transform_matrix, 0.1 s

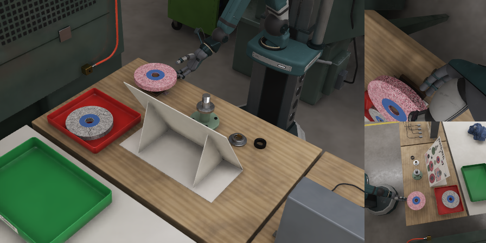R 570 -200 65, 96 -27 5, 2 -13 -99, 42, tips 15 18 125, 21 75 125, 4 75 125. Base. Camera 1902 752 1180, -62 -43 -65, -59 81 4
matrix: -0.271 0.016 0.963 0.570 -0.955 -0.128 -0.266 -0.200 0.118 -0.992 0.050 0.065; gripper: 0.042; thumb: 0.015 0.018 0.125; index: 0.021 0.075 0.125; middle: 0.004 0.075 0.125
base: 0.000 0.000 0.000

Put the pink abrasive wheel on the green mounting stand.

matrix: -0.272 0.014 0.962 0.596 -0.955 -0.128 -0.268 -0.211 0.119 -0.992 0.048 0.062
